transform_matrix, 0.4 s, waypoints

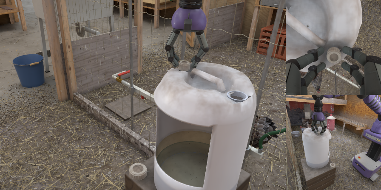R 702 -154 768, 0 0 -100, -62 78 0, 34, tips 18 -25 147, 18 25 147, -18 25 146, -18 -25 147. Camera 123 -612 1057, 59 65 -49, 74 -67 0
matrix: -0.782 -0.624 -0.005 0.702 -0.624 0.782 0.003 -0.154 0.002 0.005 -1.000 0.768; gripper: 0.034; thumb: 0.018 -0.025 0.147; index: 0.018 0.025 0.147; middle: -0.018 0.025 0.146; ring: -0.018 -0.025 0.147

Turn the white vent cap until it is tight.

matrix: -0.783 -0.622 -0.004 0.701 -0.622 0.783 0.002 -0.154 0.002 0.004 -1.000 0.768; gripper: 0.035; thumb: 0.019 -0.025 0.147; middle: -0.018 0.024 0.146
